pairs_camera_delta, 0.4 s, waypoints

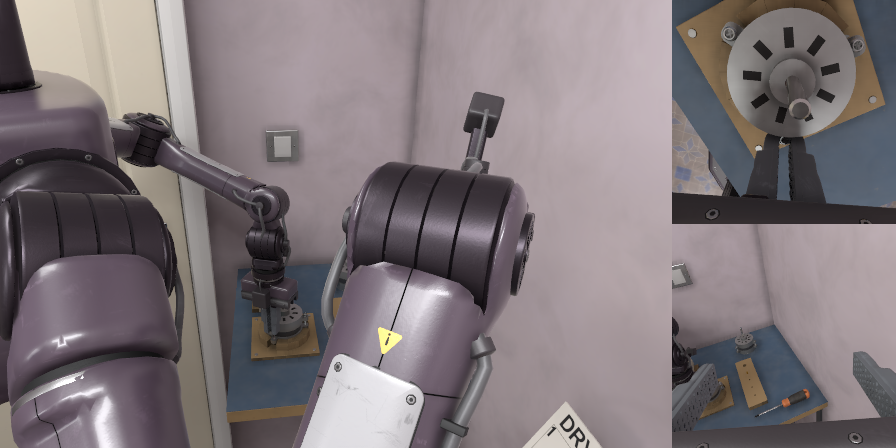R 124 -13 514, 19 -8 98, 98 13 -18, 110. L -140 224 1029, -1 91 41, 93 16 -34, 8. Base. Camera 707, 1 -91 -42

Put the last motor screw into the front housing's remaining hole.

R: position x=+0 y=+0 z=+0 rotation rx=+0.1 ry=+0.0 rz=+0.0 | L: position x=+1 y=+1 z=+0 grip=+15 | base forward=+0 left=+0 turn_left=+0.0
